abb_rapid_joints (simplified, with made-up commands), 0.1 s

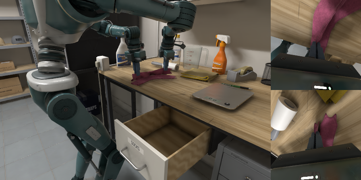R joints 74 31 -92 82 78 -66 79, 532 -112 848, 12 17 -98, -43 -88 -21, 3. L joints 67 4 -93 98 -118 86 -75, 345 -79 847, 8 -5 -100, 17 -98 6, 3. Torso joints 420. Base. Camera -185 -761 1105, 56 74 -38, 79 -61 -3
T_ROB_R: MoveAbsJ [73.8,30.7,-91.8,82.4,77.6,-66.3,79.5], v10, fine, tool0;
T_ROB_R: g_MoveTo 3.0;
T_ROB_L: MoveAbsJ [66.6,4.0,-93.2,97.7,-118.5,86.2,-75.1], v10, fine, tool0;
T_ROB_L: g_MoveTo 3.0;
Set_torso [419.8];
Set_base [0.0,0.0,0.0];

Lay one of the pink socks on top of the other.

T_ROB_R: MoveAbsJ [72.5,34.7,-91.8,86.1,74.2,-65.6,90.0], v200, fine, tool0;
T_ROB_R: g_MoveTo 0.3;
T_ROB_L: MoveAbsJ [65.3,1.4,-93.8,95.0,-119.8,86.1,-71.4], v150, fine, tool0;
T_ROB_L: g_MoveTo 1.4;
Set_base [0.0,-0.1,0.0];
